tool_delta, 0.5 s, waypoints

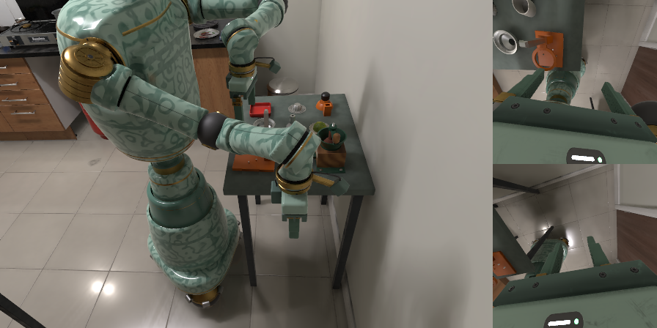R 60 554 414, 1 100 -2, -10 -2 -99, 46. L -38 489 766, 0 100 0, -27 0 -96, 110. Base. Camera 1546, -5 67 74, 100 8 0

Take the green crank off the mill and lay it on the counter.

R500500500 L573448518500500432431 B500500500
